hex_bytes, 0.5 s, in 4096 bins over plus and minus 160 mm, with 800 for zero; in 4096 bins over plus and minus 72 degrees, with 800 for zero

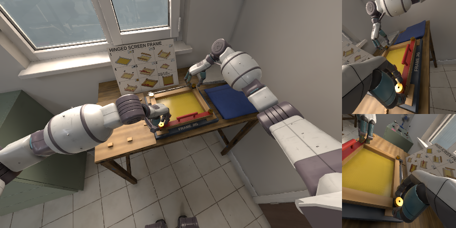R 156 562 659, 1 100 1, -100 1 0, 35, tips 21 30 153, 34 86 155, 9 86 154. L -52 562 349, 1 100 -1, -58 0 -81, 35, tips 22 -30 153, 34 -85 154, 9 -86 154. Base. Head -8 54. Camera 642, 0 80 59, 100 0 0

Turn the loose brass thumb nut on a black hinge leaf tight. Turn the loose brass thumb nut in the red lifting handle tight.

7E580B8057FB801242D4F8048688008017988018007A080080E7F47F87F57FA290D4C7FE79F7FD8008617F8800862801800800800800800
